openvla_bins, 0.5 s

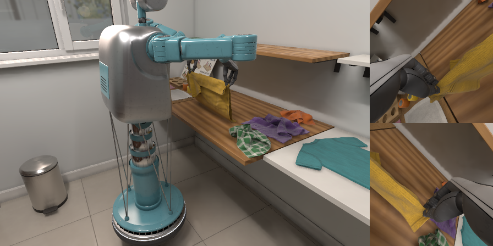R 229 -207 1223, -10 93 34, 86 -9 50, 0, tips 15 37 125, 21 50 125, 7 49 125. L 41 -340 1526, -9 93 34, -86 10 -50, 0, tips 15 -38 125, 21 -52 126, 5 -54 126. Base. Camera 1328, -2 -91 -41

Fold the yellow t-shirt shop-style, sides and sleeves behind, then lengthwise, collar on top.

110 97 103 119 121 142 1 128 128 128 128 128 128 128 128 128 110 96 103 119 121 143 0 128 128 128 128 128 128 128 128 128 128 128 128
